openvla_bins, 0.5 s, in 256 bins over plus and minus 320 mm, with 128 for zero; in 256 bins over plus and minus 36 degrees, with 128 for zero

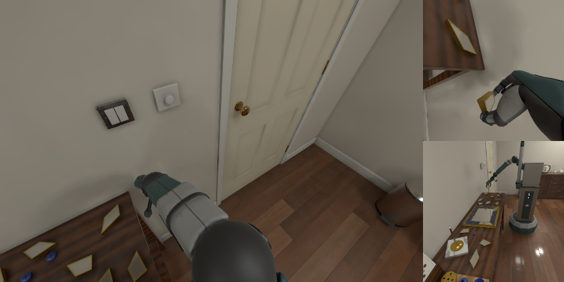R -245 198 716, 14 44 89, -90 -31 30, 26, tips 15 18 124, 15 74 125, 6 45 63. Base. Head 57 46. Camera 1514, 0 -70 -72

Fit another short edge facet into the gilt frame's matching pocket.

128 128 128 128 128 128 29 128 128 128 128 128 128 128 128 128 88 128 129 128 128
